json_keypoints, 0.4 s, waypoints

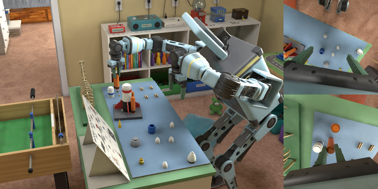R 578 -529 135, 0 -1 -100, -96 -27 0, 25. L 455 45 261, 0 0 -100, 0 100 0, 110. Base. Camera 1271 1357 1096, -37 -79 -48, -91 42 0
{"right": {"points": [577.1, -528.6, 255.3, 599.4, -523.1, 135.4, 555.9, -535.3, 135.3]}, "left": {"points": [455.3, 45.0, 381.0, 455.4, 109.9, 261.0, 455.4, -20.1, 261.0]}, "base": [0.0, 0.0, 0.000]}

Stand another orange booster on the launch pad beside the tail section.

{"right": {"points": [593.5, -473.5, 318.6, 603.0, -471.1, 198.6, 583.7, -476.5, 198.6]}, "left": {"points": [455.4, 45.2, 381.0, 455.4, 110.1, 260.9, 455.4, -19.9, 261.0]}, "base": [-0.1, 0.0, 0.000]}
